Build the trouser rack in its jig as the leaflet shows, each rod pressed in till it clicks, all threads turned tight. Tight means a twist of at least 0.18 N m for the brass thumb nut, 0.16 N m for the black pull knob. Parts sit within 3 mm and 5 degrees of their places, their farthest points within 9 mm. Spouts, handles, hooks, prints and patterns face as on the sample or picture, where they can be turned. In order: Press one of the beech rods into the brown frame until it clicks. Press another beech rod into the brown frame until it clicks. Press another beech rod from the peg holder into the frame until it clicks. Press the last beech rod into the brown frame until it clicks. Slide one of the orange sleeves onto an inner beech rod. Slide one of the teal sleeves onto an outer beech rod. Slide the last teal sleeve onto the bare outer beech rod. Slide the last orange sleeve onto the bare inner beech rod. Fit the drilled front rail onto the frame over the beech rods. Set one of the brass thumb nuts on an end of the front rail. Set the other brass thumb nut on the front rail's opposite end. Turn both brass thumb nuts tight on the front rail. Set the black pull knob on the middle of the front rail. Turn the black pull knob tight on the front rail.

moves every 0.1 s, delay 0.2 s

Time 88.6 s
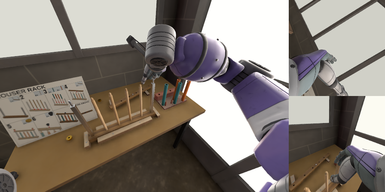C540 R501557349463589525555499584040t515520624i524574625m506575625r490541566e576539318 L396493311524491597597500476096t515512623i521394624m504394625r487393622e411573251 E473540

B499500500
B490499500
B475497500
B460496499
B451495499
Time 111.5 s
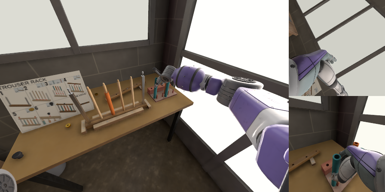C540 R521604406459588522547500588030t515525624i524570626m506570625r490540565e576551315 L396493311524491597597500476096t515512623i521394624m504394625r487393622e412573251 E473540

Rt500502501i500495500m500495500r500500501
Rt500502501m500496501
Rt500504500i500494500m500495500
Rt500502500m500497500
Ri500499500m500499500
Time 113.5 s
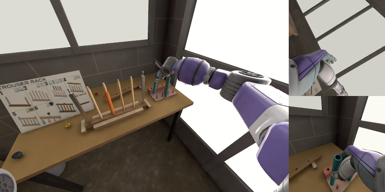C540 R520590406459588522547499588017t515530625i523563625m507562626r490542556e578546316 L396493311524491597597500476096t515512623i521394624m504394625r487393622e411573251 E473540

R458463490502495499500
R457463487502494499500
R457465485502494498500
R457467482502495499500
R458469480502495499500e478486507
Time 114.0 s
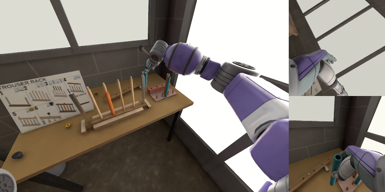C540 R497569400459588522537495593017t515530625i523563625m507562626r490542556e567539321 L396493311524491597597500476096t515512623i521394624m504394625r487393622e411573251 E473540

R458470476502494499500e479485506
R459471475502495499500e478486505
R459472473502495499500
R458471471503495499500
R460473471502495499500
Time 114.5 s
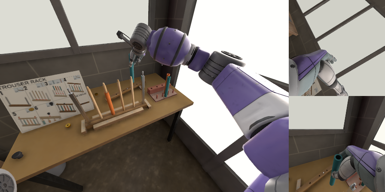C540 R475553387458588521528490595017t515530625i523563625m507562626r490542556e555532324 L396493311524491597597500476096t515512623i521394624m504394625r487393622e411573251 E473540

R459473471502494499500e472484501
R460473471502494499500
R461474470502495499500
R460475467502495499500
R461477466502495499500e467484495
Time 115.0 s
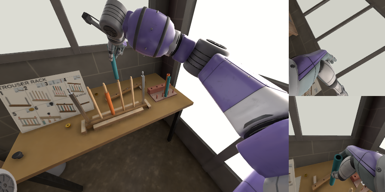C540 R454539372458588521519486597017t515530625i523563625m507562626r490542556e540525324 L396493311524491597597500476096t515512623i521394624m504394625r487393622e411573251 E473540

R462480463503494499500e469482493
R464483461503494499500
R468484460502495499500
R472493460501495498500
R478498467502496499500
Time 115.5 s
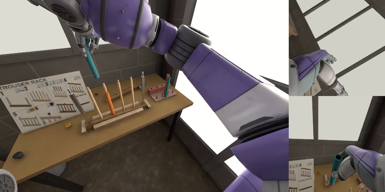C540 R435530353458588521509481598017t515530625i523563625m507562626r490542556e524518321 L396493311524491597597500476096t515512623i521394624m504394625r487393622e412574251 E473540

R485508476
R492514487500499500500
R497515495e500504501
R500510499
R501504500
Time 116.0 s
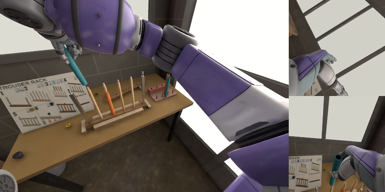C540 R428533342458588521505480598017t515530625i523563625m507562626r490542556e518519319 L396493311524491597597500476096t515512623i521394624m504394625r487393622e412573251 E473540

hold
Rt501510497i500497499r500501500
hold
hold
R500500500500500499500
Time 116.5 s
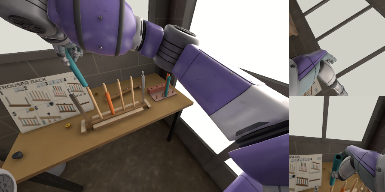C540 R428533342458588521505480598017t515531625i524563625m507562626r490543556e518518319 L396493311524491597597500476096t515512623i521394624m504394625r487393622e411573251 E473540

R500501501499500497500
R500502501499500497500
R500503500
R500504500
R500505500
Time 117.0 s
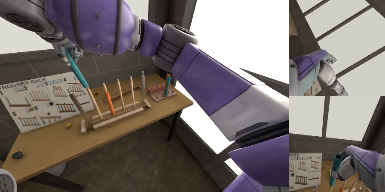C540 R428534342461590520505481598017t515531624i524563625m507562626r490543556e517518319 L396493311524491597597500476096t515512623i521394624m504394625r487393622e412573251 E473540

R500505500
R500506499
R500505498
R500505497
R500505498
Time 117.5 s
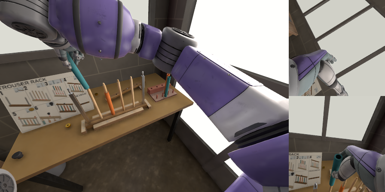C540 R428537341461590520505480598017t515531624i524563625m507562626r490543556e517520319 L396493311524491597597500476096t515512623i521394624m504394625r487393622e411573251 E473540

R500506499
R500505502498500500500
R500503504497500500500
R501502506496500500500
R501502506496500500500
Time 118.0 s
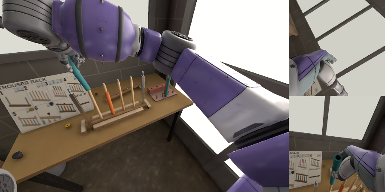C540 R428539342461590518505482598017t515531624i524563625m507562626r490543556e518521319 L396493311524491597597500476096t515512623i521394624m504394625r487393622e411573251 E473540

R501503506496500500500
R500503505497500500500
R500503505497500500500
R500502505496500501500
R500502506496500501500
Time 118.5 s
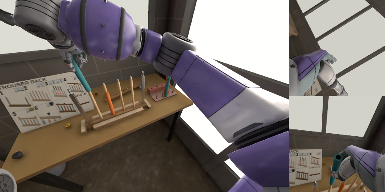C540 R428541344461591512505489599017t515531624i524563625m507562626r490543556e518522320 L396493311524491597597500476096t515512623i521394624m504394625r487393622e411573251 E473540

R501502505
R500501502499500500500
R500500500
hold
hold
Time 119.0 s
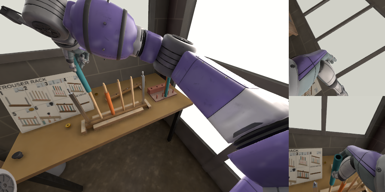C540 R428542346460591509505493600017t515531624i524563625m507562626r490543556e518523320 L396493311524491597597500476096t515512623i521394624m504394625r487393622e411573251 E473540

R500505503498501500500
R501512508495502500500
R500518508494506500500
R500521504496512501500
R499523500499516500500e489506496
R500523499500518500500
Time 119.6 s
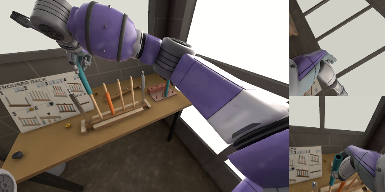C540 R428546348460592505509498600017t515531624i524563625m507562626r490543556e518525320 L396493311524491597597500476096t515512623i521394624m504394625r487393622e411573251 E473540

R499523499500520500500
R499523498500520500500
R499523498500520500500
R499524498500519500500
R499527498500519500500
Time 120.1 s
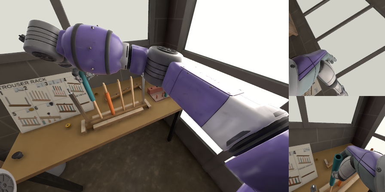C540 R428559348464592518543500590017t515531624i524563625m507562626r490543556e507531316 L396493311524491597597500476096t515512623i521394624m504394625r487393622e411573251 E473540

R499529499500519500500e480510487
R499538499500517499500e481507487
R499547499500514500500e483511488
R500548499500509500500t502509498m499494497e490519491
R500544500e494522493
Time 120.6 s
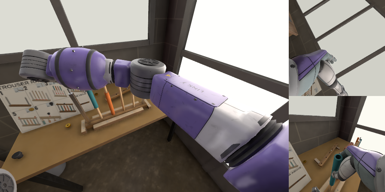C540 R428576348472592528570499571017t515531624i524563625m507562626r490543556e497537309 L396493311524491597597500476096t515512623i521394624m504394625r487393622e411573251 E473540

R500535500500501500500e497518495
R500526500
R500518500
R500513500
R500508500t500510497
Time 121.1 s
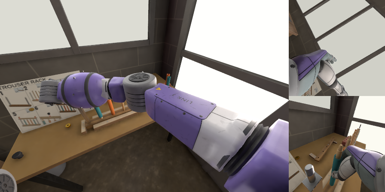C540 R428594348473592530574500567017t516530625i524563625m506562625r490543556e495544307 L396493311524491597597500476096t515512623i521394624m504394625r487393622e412573251 E473540

hold
hold
Rm500495498
Rt500504499i500498500m500498499
Rt500499500i500501500m500499500
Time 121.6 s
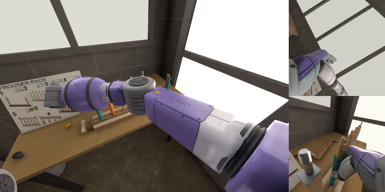C540 R428598348473592530574500567017t516531624i524563625m506562625r490543556e495547306 L396493311524491597597500476096t515512623i521394624m504394625r487393622e412573251 E473540

Rt500499500m500501500
Rt500499500i500502500m500502500
Rt500498500i500503500m500502500
Rt500497500i500504500m500503500
Rt500492500i500509500m500509500r500498504
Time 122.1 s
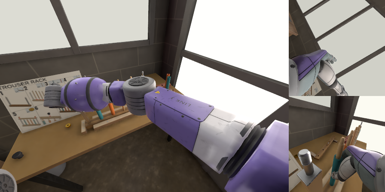C540 R428598348473592530574500567021t516529625i524565625m506563625r490543556e495547306 L396493311524491597597500476096t515512623i521394624m504394625r487393622e412573251 E473540

Rt500492500i500507500m500509500r500497506
Rt499494500r500497507
Rr500499506
hold
hold
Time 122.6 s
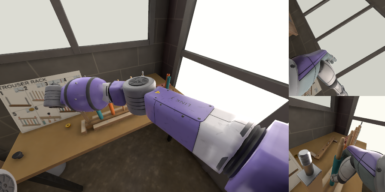C540 R428598348473592530574500567038t516520625i524574625m506573625r490540561e495547306 L396493311524491597597500476096t515512623i521394624m504394625r487393622e412573251 E473540

Rr500500501
Rr500500501
R503498496
R508494491
R515489486
R521484481
